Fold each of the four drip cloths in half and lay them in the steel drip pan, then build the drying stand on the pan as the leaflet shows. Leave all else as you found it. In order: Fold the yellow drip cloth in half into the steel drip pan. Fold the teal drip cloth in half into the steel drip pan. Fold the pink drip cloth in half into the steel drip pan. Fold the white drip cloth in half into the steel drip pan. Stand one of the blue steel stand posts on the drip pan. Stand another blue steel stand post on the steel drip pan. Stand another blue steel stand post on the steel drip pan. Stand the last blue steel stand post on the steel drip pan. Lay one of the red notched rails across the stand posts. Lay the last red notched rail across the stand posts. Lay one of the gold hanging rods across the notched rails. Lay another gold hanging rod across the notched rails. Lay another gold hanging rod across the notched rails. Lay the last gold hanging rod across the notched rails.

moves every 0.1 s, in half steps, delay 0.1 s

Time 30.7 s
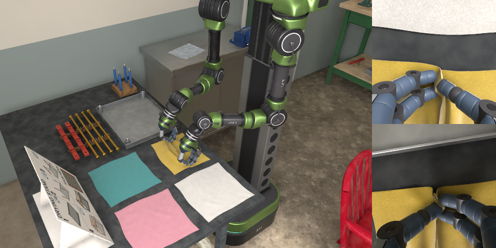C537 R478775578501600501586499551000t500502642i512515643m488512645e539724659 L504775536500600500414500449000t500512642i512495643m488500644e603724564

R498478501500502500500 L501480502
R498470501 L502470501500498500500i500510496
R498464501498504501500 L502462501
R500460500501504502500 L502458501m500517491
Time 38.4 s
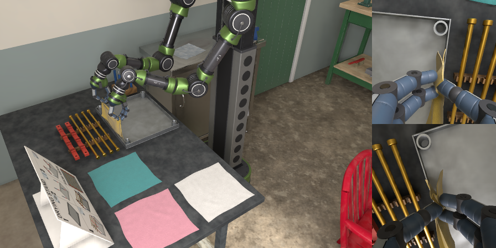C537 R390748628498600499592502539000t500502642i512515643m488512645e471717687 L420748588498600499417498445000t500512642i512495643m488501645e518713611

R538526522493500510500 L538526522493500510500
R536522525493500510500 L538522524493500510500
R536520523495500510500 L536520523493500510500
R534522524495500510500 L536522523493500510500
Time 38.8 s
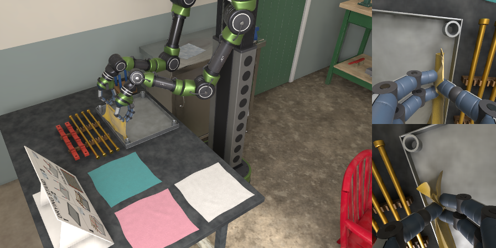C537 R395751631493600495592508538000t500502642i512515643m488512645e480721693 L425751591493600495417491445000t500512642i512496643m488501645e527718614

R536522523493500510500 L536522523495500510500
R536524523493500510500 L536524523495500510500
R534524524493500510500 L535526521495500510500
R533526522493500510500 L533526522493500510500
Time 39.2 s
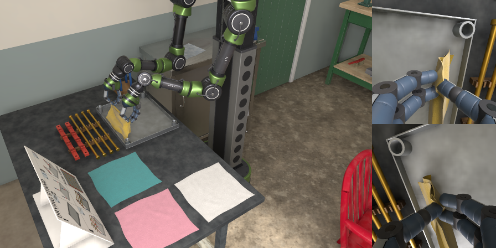C537 R401756635486599491591516538000t500502642i512515643m488512645e488723700 L431756595486599491418484445000t500512642i512496643m488501645e537721616

R531528522493500510500 L531526522493500510500
R531528520493500510500 L531528520493500510500
R531528520495500510500 L531530520493500510500
R530528518495500510500 L530530518493500510500
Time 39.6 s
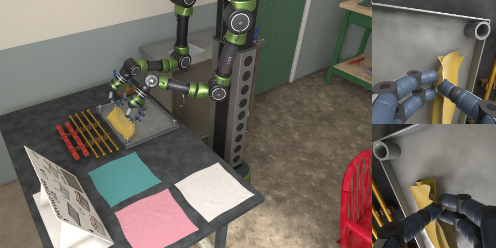C537 R405760638482597487590522537000t500502642i512515643m488512645e496724707 L435760598482597487419478446000t500512642i512496643m488501645e545723617

R528530519493500510500 L528530519495500510500
R526530519493500510500 L528530517495500510500
R526532518493500510500 L526532518495500510500
R526532518493500510500 L525532516493500510500
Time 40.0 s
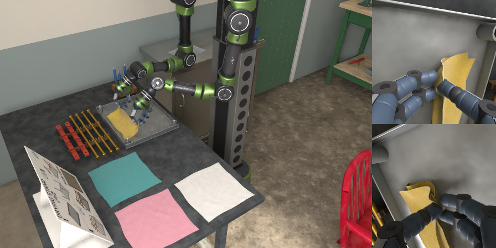C537 R409765641476596484589528536000t500502642i512515643m488512645e503724713 L439765601476596484420471447000t500512642i512496643m488501645e553724618

R525534516493500510500 L523532516493500510500
R523532514493500510500 L523532514493500510500
R520530513495500510500 L521530515495500510500
R515522510496500507500 L515522510496500507500
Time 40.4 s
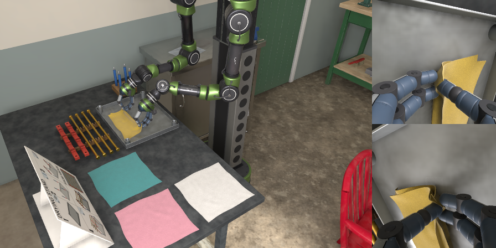C537 R413770643471593480587535535000t500502642i512515643m488512645e509723718 L443770604471594480422465448000t500512642i512496643m488501645e559724618

hold
hold
hold
hold
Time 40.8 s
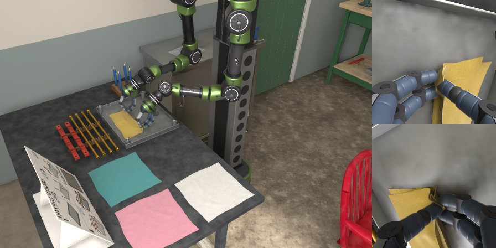C537 R413772644469593479586537535000t500502642i512515643m488512645e510723719 L443772604469593479423463449000t500512642i512496643m488501645e560724618

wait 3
R502496501t500517489 L502498501m500516492
Rt500508494i500494499m500487495 L504496501t500488495i500504498m500507495
R503494503t500488501i500502502m500501500 L505494503t500502501i500491502m500489501
R505494503t500480503i500506503m500508501 L507492502t500510502i500484503m500481501
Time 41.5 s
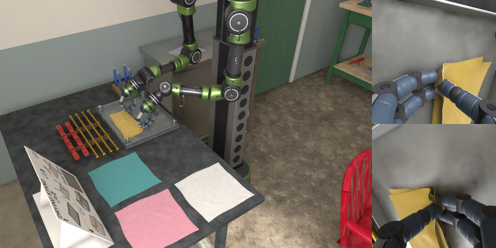C537 R414771644469593479586537535000t500497642i512515644m488511645e510723720 L444771604469593479423463449000t500511643i512492644m488497645e561724618

R507492504t500476503i500507503m500511501 L507494504t500512503i500483503m500478501
R510494505 L508494506m500484501
R513496509t500492501i500502501m500504501 L513496509t500504501i500495501m500492501
R518498512 L516496512m500498501
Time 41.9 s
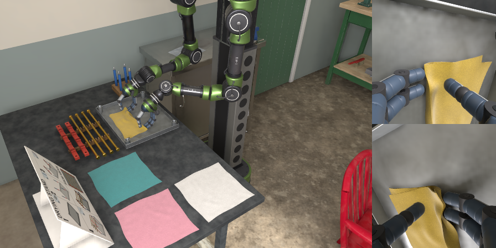C537 R415771645469593479586537535027t500477645i512521647m488521646e511723721 L445771605469593479423463449026t500522645i512479646m488479646e562724618

R523498516 L523498514
R528498517 L528498517
R531496520 L531498520
R531496520 L531496520
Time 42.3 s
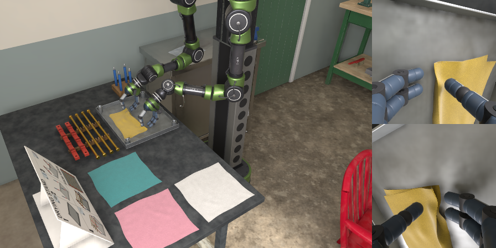C537 R419771647469593479586537535027t500477646i512521647m488521647e514722724 L449770608469593479423463449027t500522645i512478647m488478647e565724617

R531492520 L531492520
R526486518t500498500i500502500m500502500 L528486519t500502500i500498500m500498500
R518478513503500495500 L518478513503498495500
R510470507507500490500t500497500i500504500m500504500 L510472505507498490500t500504500i500496500m500496500
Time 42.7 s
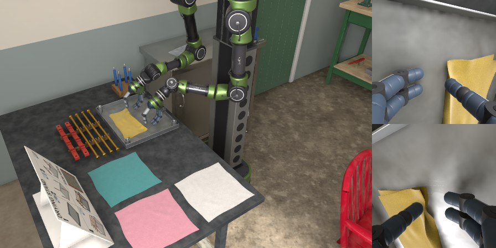C537 R423769650469593479586536535029t500476646i512522647m488522647e518720727 L453769611469593479423463448029t500524645i512477647m488477647e569724616

R505462503512500482500t500497500i500504500m500504500 L502462501512498482500t500504500
R502454499514500477500t500497500 L500454500514500477500t500504500i500496500m500496500
R501450498518500474500t500495500i500505500m500505500 L500448500518500474500t500505500i500495500m500495500
R499446498519500474500t500497500i500503500m500503500 L502446501519500474500
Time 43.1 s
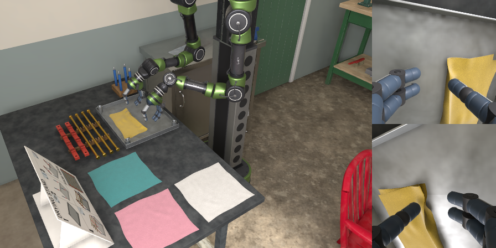C537 R424762651480597486590524537037t500473646i512526647m488526647e514722723 L454762611480597486420476445038t500528645i512473647m488473647e564724617

R502444499519500474500t500494500i500506500m500506500 L502446501519500474500t500505500i500494500m500494500
R502446501518500474500t500497500i500503500m500503500 L502446501518500474500i500496500m500496500
R502452501516500477500t500494500i500506500m500506500 L502452499514498477500t500505500i500495500m500495500
R502460499513500480500i500504500 L500460500513498480500
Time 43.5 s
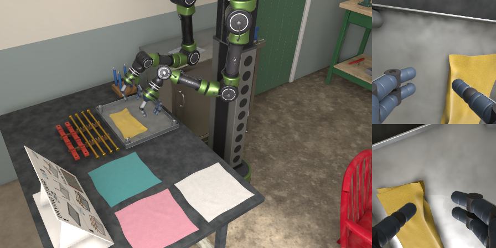C537 R424753651495600497592505538049t500467646i512532647m488532647e505724715 L454753611496600497418495443049t500534645i512467647m488467647e554724618

R502472499509500487500 L500474500
hold
R502494501
hold
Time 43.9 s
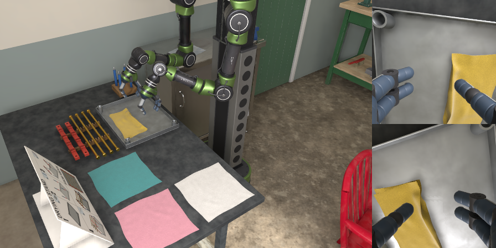C537 R424751651500600500592500538053t500464646i512534647m488534647e501724712 L454751611500600500418500443052t500535645i512466647m488466647e550723618

L502498501
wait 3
R500500500
hold
hold
R502498499
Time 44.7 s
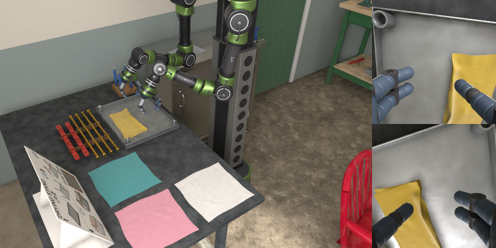C537 R424751651500600500592500538053t500464646i512534647m488534647e501724711 L454751611500600500418500443052t500535645i512466647m488466647e550723618

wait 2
L494508493502500499500
L483516486503500497500
L472526477503500495500
L467532472503500495500
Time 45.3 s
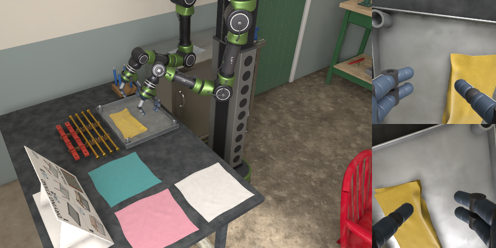C537 R424751651500600500592500538053t500464646i512534647m488534647e501724711 L452753610501600501418502443052t500536645i512466647m488466647e548723618

L463538467505500494500
L459542466505500494500
L458544464505500494500
L457542465505500494500
